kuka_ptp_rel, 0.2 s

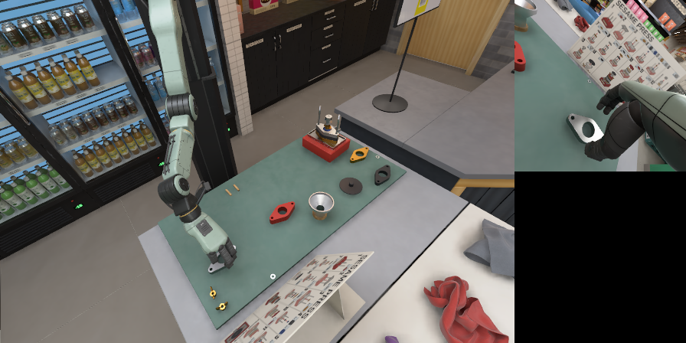R joints 10 27 60 25 -59 -51, 733 -33 917, 4 -6 -100, 85 52 0, 74, tips 19 10 149, 31 103 150, 8 103 150, -13 49 80. Torso joints 829. Base. Camera 1157 55 1685, -68 12 -72, 27 96 -10

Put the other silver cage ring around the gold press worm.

PTP_REL {A1 0.01, A2 0.72, A3 -4.47, A4 1.08, A5 3.37, A6 -1.96}
GRIP(74.4)
